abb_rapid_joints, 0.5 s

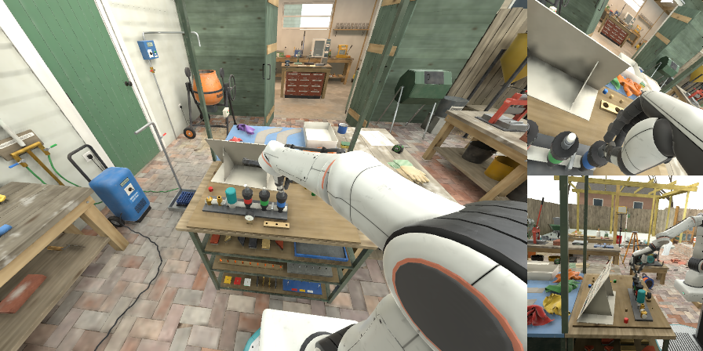R joints -25 -1 117 -56 48 58, 587 147 184, 6 -3 -100, 95 -32 6, 3, tips 22 54 176, 34 77 178, 9 79 178, -15 61 80, -31 60 72. Torso joints 455. Base. Head 6 40. Camera 26 167 712, 76 9 -64, 11 -99 0
MoveAbsJ [-24.8,-1.3,117.1,-55.9,47.9,58.4], vmax, fine, tool0;
g_MoveTo 3.4;
Set_thumb [21.6,53.6,176.3];
Set_index [34.1,77.3,177.7];
Set_middle [9.3,79.3,177.7];
Set_ring [-14.6,61.0,79.6];
Set_little [-31.2,59.7,72.5];
Set_torso [454.8];
Set_base [0.0,0.0,0.0];
Set_head [6.4,39.7];

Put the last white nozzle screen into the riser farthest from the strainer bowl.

MoveAbsJ [-24.9,-1.0,117.5,-56.3,47.4,59.3], vmax, fine, tool0;
g_MoveTo 0.0;
Set_thumb [22.4,60.6,174.4];
Set_index [33.0,74.1,176.9];
Set_middle [8.9,75.2,175.4];
Set_ring [-15.0,61.5,79.2];
Set_little [-30.6,59.6,72.5];
Set_base [0.1,0.2,0.0];
